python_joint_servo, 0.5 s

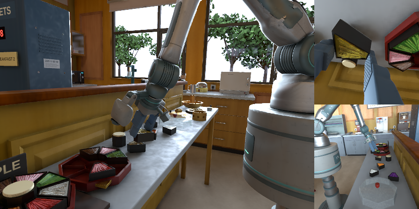R joints -25 41 122 77 -24 -33, 556 134 101, 48 -21 -85, 40 92 0, 57. Torso joints 255. Base. Camera 264 743 309, 32 -93 -15, -94 -33 3
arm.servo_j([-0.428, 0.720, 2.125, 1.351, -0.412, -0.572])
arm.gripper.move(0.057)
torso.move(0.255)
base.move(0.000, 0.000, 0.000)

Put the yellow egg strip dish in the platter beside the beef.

arm.servo_j([-0.380, 0.720, 2.122, 0.773, -0.304, -0.398])
arm.gripper.move(0.054)
